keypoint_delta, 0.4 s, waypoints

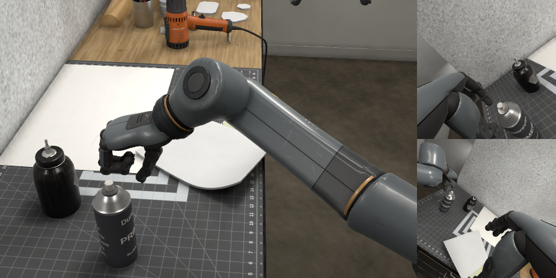R 210 291 799, 0 100 0, -100 0 9, 96, tips 17 -13 122, 29 106 124, 6 107 125, -18 107 121. L -129 493 574, -18 98 3, 98 18 -8, 18, tips 17 -23 124, 26 -70 125, 6 -44 75, -13 -40 67. Camera 1587, 0 60 80, 100 0 0

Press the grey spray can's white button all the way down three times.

R500500500 L494512506497501502498500502t500500500i500500500m500500500r500500500
